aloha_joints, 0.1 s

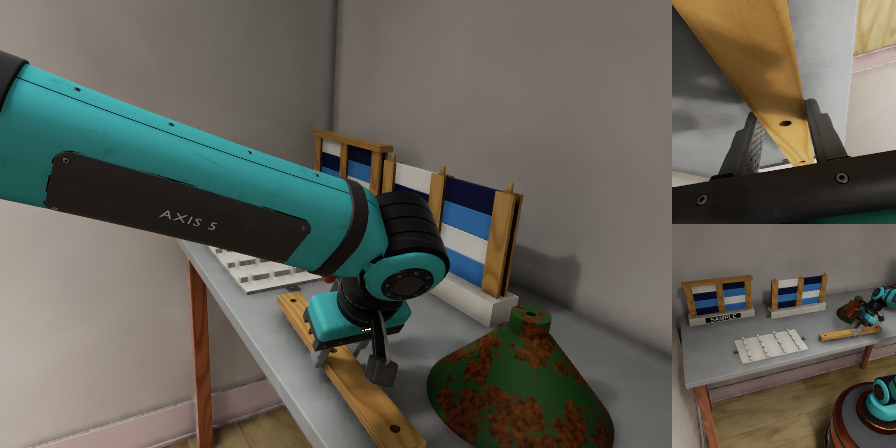R joints 29 -31 141 33 73 -102, 347 -23 36, 25 47 -85, -89 47 0, 38. Base. Camera -67 -318 371, 77 57 -30, 60 -80 5
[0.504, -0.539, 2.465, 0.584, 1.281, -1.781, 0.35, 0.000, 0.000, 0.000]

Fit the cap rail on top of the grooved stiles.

[0.430, -0.502, 2.351, 0.577, 1.311, -1.684, 0.26, 0.000, 0.000, 0.000]
